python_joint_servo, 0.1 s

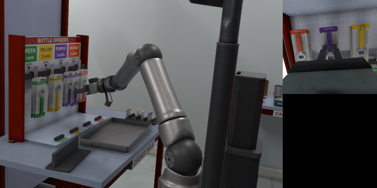R joints 40 37 -10 83 98 48 66, 659 -421 951, 95 1 -32, -1 100 0, 22. Torso joints 341. Base. Camera -153 1003 1279, 32 -93 -19, -94 -34 7
arm.servo_j([0.692, 0.652, -0.171, 1.454, 1.713, 0.838, 1.149])
arm.gripper.move(0.022)
torso.move(0.341)
base.move(0.000, 0.000, 0.000)

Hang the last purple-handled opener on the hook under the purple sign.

arm.servo_j([0.684, 0.671, -0.167, 1.428, 1.715, 0.826, 1.157])
arm.gripper.move(0.000)
